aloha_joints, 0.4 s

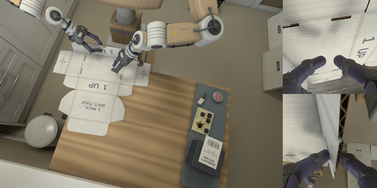R joints 68 42 -85 121 -48 -8 -23, 305 -62 877, 1 67 -74, -100 1 0, 0, tips 0 -6 145, 0 8 146. L joints 68 29 -74 107 -62 -18 -25, 397 40 886, 19 -56 -81, 98 7 18, 11, tips 0 14 146, 0 -14 147. Torso joints 494. Base. Camera 703 215 1547, -28 -2 -96, -21 98 5
[1.181, 0.510, -1.290, 1.865, -1.081, -0.309, -0.440, 0.09, 0.000, 0.014, 0.146, 0.000, -0.014, 0.147, 1.178, 0.741, -1.479, 2.109, -0.840, -0.133, -0.400, 0.00, 0.000, -0.006, 0.145, 0.000, 0.008, 0.146, 0.494, 0.000, 0.000, 0.000]

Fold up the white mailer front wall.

[1.181, 0.510, -1.290, 1.864, -1.081, -0.309, -0.441, 0.09, 0.000, 0.013, 0.146, 0.000, -0.013, 0.147, 1.179, 0.741, -1.479, 2.108, -0.841, -0.132, -0.400, 0.18, 0.000, -0.023, 0.146, 0.000, 0.023, 0.146, 0.494, 0.000, 0.000, 0.000]
